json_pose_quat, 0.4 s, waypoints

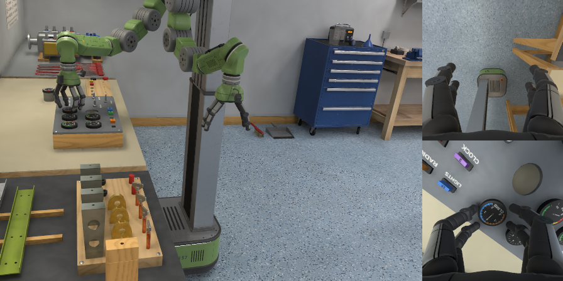R 520 166 93, 0 0 -100, -72 69 0, 54, tips 19 -33 147, 18 37 148, -18 34 147, -18 -33 147. L 4 633 169, 0 0 -100, 100 -3 0, 126, tips 18 74 147, 18 -74 147, -18 -74 147, -18 74 147. Base. Camera 486 1887 647, -30 -88 -37, -95 29 9
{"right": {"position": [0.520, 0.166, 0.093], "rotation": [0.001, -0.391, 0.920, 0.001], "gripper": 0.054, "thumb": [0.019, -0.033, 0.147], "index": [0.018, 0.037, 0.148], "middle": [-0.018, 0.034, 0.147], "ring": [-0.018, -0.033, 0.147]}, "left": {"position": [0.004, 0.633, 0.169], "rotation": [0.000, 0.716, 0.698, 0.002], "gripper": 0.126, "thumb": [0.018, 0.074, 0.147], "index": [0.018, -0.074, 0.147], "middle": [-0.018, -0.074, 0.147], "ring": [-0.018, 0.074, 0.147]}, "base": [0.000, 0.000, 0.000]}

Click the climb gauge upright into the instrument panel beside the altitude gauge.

{"right": {"position": [0.521, 0.166, 0.082], "gripper": 0.040, "thumb": [0.019, -0.026, 0.147], "index": [0.018, 0.028, 0.147], "middle": [-0.018, 0.027, 0.147], "ring": [-0.018, -0.027, 0.147]}, "left": {"position": [0.004, 0.633, 0.168], "rotation": [0.000, 0.716, 0.698, 0.001]}}
